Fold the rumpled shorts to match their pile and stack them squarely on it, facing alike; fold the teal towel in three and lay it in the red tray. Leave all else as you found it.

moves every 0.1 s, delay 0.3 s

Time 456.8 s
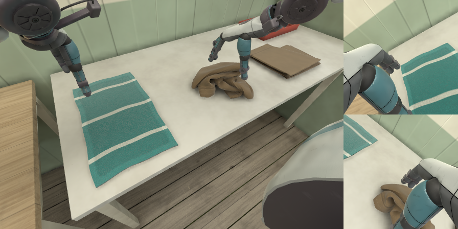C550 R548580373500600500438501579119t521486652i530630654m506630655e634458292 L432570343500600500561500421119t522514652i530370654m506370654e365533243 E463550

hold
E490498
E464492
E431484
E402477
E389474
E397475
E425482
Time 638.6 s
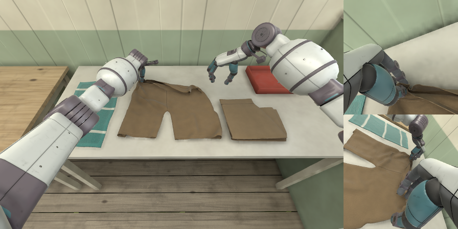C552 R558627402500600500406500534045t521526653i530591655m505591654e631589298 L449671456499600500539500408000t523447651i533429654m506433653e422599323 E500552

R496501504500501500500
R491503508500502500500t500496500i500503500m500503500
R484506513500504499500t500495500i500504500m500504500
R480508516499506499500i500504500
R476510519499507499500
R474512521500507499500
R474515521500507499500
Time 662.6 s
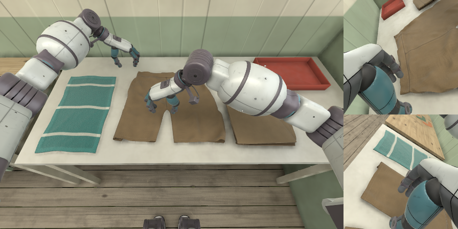C558 R488638341500600500401500513060t521518653i530598655m506598654e617602301 L438648425501600500401501484060t521482653i530402654m506402654e390587316 E500558

R451512494501497499500e456509517 L508508505500503500500
R449514495501498499500e453508517 L510507505500503500500
R449516495500498499500 L510508505500503500500
R452519495500497499500 L509511505500503500500
R455519496501497499500 L509511505500503499500
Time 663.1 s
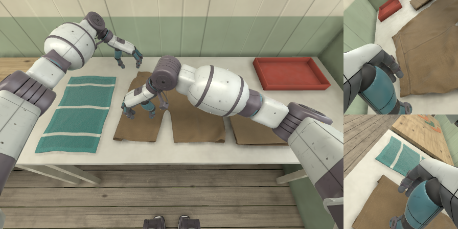C558 R464643337502600500400502506060t521518653i530598655m506598654e596609310 L442652427502600500401502488060t521482653i530402654m506402654e396588319 E500558

R463522498501498499500 L507512504500503499500
R471525498500498499500 L505514502500503500500
R481528499 L502518501
R488528500500499500500 L501521501500501500500
R494525500 L500520500500501500500
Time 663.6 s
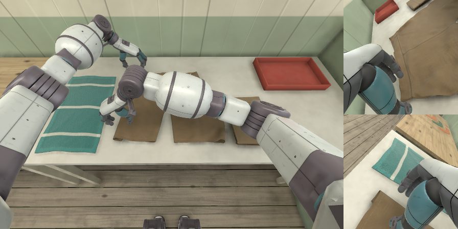C558 R440653335505600500400505501060t521518653i530598655m506598654e573613315 L446657429504600500400504494060t521482653i530402654m506402654e405587324 E500558

R498519500 L501515500
R500511500 L499509500
hold
hold
hold
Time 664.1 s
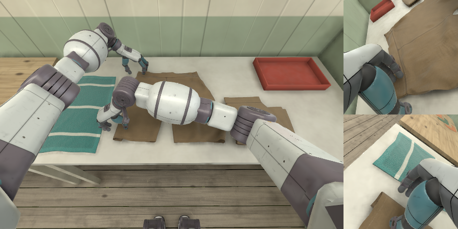C558 R434666335506600500400506499060t521518653i530598655m506598654e566617312 L447667430504600500400503496060t521482653i530402654m506402654e411588326 E500558

hold
R500502500 L501502501
R500504500 L501504501
R500506500 L501505500
R500506500 L500505500
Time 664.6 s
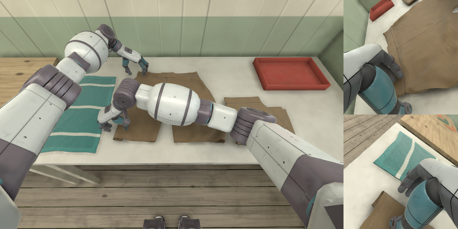C558 R434667335505600500400505500060t521518653i530598655m506598654e566618312 L447668430503600500400503496060t521482653i530402654m506402654e412589326 E500558

R500505500 L499505500
R500505500 L499505500
R500505500 L500505500
R500505500 L501505500
R500505500 L501505500
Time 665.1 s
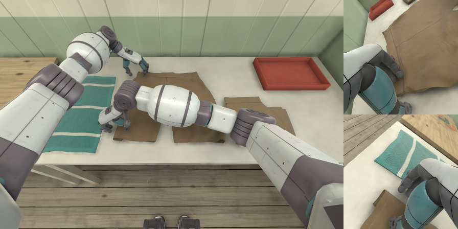C558 R434669335505600500400505500060t521518653i530598655m506598654e566619311 L447670430503600500400503496060t521482653i530402654m506402654e414589327 E500558

R500499500 L500500500
Lt500500501i500500501
hold
hold
Lm499499501
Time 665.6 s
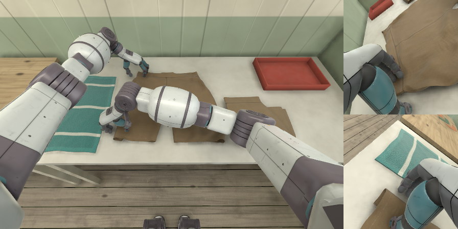C558 R433671335505600500400505500060t521518653i530598655m506598654e566619311 L447671430503600500400503496060t521483653i530402654m506402654e416589327 E500558

R500500500
L500501500500500501500i500499500
R500501501501500501500 L501501500500500503500
R500502501501500502500 L501501499500500504500i500499499
hold
